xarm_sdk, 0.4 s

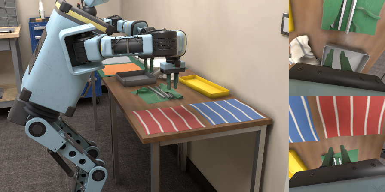R 472 -191 881, -1 0 -100, -99 -11 1, 23. L 472 168 873, 0 -1 -100, -100 -7 0, 22. Base. Camera -106 -1612 1381, 28 90 -34, 95 -30 -1
right.set_servo_cartesian([471.7, -191.4, 881.0, 179.5, 0.2, -83.8])
right.set_gripper_position(179)
left.set_servo_cartesian([471.6, 168.1, 872.6, -179.9, -0.3, -86.2])
left.set_gripper_position(168)
base.move(0.0, 0.0, 0.0)

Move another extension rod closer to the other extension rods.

right.set_servo_cartesian([471.6, -191.2, 880.9, 179.5, 0.2, -83.7])
left.set_servo_cartesian([469.1, 137.9, 866.9, -179.9, -0.3, -84.9])
base.move(-0.1, 0.0, 0.0)
